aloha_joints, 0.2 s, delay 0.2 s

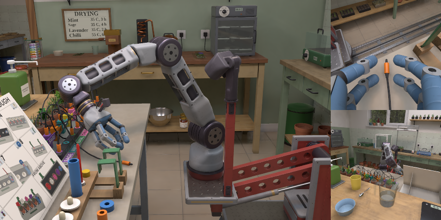R joints -32 24 87 40 97 -37, 621 388 864, -66 33 -67, 44 90 2, 25, tips 18 -21 146, 18 20 146, -18 20 146, -18 -20 147. Torso joints 77. Base. Camera 437 1382 1295, 3 -95 -30, -100 -2 -2
[-0.559, 0.416, 1.515, 0.693, 1.693, -0.654, 0.20, 0.018, -0.021, 0.146, 0.018, 0.020, 0.146, -0.018, 0.020, 0.146, -0.018, -0.020, 0.147, 0.077, 0.000, 0.000, 0.000]

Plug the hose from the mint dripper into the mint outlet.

[-0.554, 0.429, 1.529, 0.713, 1.690, -0.662, 0.20, 0.018, -0.021, 0.146, 0.018, 0.021, 0.146, -0.018, 0.021, 0.146, -0.018, -0.020, 0.147, 0.077, 0.000, 0.000, 0.000]
